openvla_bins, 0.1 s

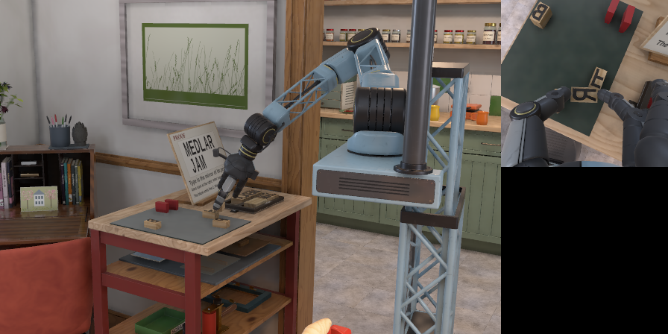R -99 111 2079, -48 84 27, 16 -22 96, 47, tips 0 -37 175, 30 116 163, 0 34 178, -30 116 164. Base. Camera 616, 1 -98 -21

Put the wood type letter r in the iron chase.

130 125 139 128 159 135 73 128 128 128 128 128 128 128 128 128 128 128 128 128 128 128
